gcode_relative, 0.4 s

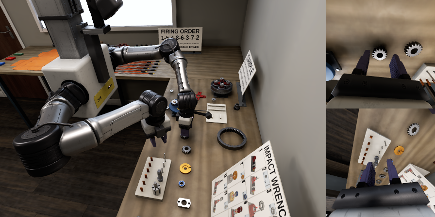R 447 -278 179, 1 0 -100, 81 59 0, 32. L 529 -78 53, 0 0 -100, -11 -99 0, 52. Base. Camera 623 -770 727, -22 76 -61, 97 22 -8

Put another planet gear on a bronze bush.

T2 G91 G1 X-0.9 Y-0.4 Z-24.7
